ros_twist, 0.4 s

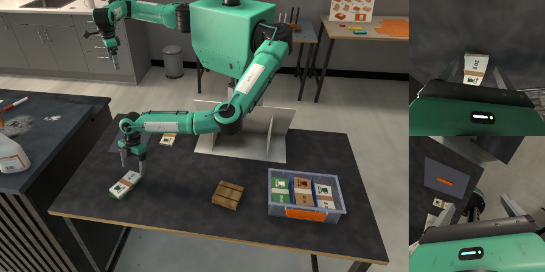R 423 -419 324, 0 -1 -100, -39 -92 1, 110. L 686 -24 60, 22 5 -97, -15 99 1, 86. Base. Camera 1097 734 893, -58 -51 -64, -64 77 -2

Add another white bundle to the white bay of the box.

right_twist: {linear: {x: 0.000, y: 0.001, z: -0.001}, angular: {x: 0.00, y: 0.00, z: 0.00}}
right_gripper: {position: 0.110}
left_twist: {linear: {x: -0.003, y: -0.003, z: -0.068}, angular: {x: 0.00, y: 0.00, z: 0.00}}
left_gripper: {position: 0.086}
cmd_vel: {linear: {x: 0.000, y: 0.000}, angular: {z: 0.000}}
